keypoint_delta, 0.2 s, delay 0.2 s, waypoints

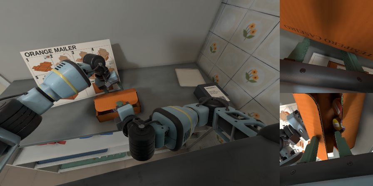R -83 385 255, -42 45 79, 22 89 -39, 38. L -141 452 414, 26 96 7, -92 27 -27, 70. Base. Head -12 48. Camera 507, 0 75 67, 100 0 0

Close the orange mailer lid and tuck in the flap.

R497501505505518495506507494 L500500500500500500500500500 B500500500
